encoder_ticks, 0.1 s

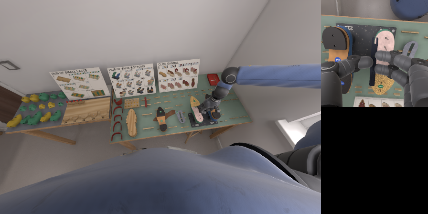R joints 84 63 -114 127 -68 -21 52, 505 -367 179, 1 -1 -100, -14 99 -1, 3, tips 0 -14 159, 15 11 160, -15 11 160. Torso joints 944. Base. Camera 122 -10 942, 49 0 -87, -1 -100 -1
3003,2770,748,3491,1279,1814,2639,3,0,-14,159,15,11,160,-15,11,160,944,0,0,2048

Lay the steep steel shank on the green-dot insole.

2981,2738,746,3492,1297,1789,2665,0,0,-12,157,15,9,159,-15,9,159,945,0,0,2048
